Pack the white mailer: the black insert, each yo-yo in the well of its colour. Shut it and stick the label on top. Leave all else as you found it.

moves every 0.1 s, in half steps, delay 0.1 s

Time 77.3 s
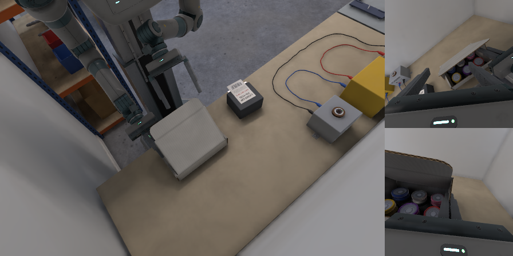C561 R445707331558532425421498439002e357658446 L469673371537562431407531479125e474673485

L495472415524526490500
L492494441520524489500
L486514471512518489500
L483530496504512491500
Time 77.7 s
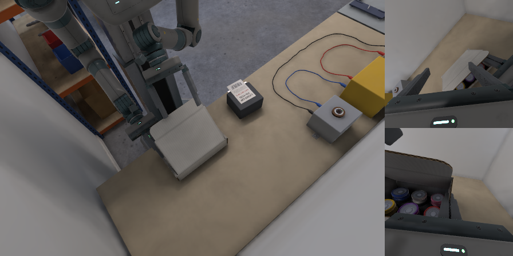C561 R445707331558532425421499439002e357657446 L468668356531569435408538496125e473673462

L481542514496506492500
L485552519490502493500e529504561
L492562516486502493500
L498568506486500493500
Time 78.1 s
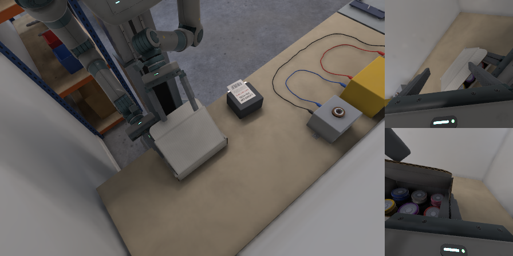C561 R445707331558530424421499439002e357658445 L465673356531568433409542500124e475673465

L507570497487500491500
L513568487488500492500
L520564482488500492500
L523556477490500493500
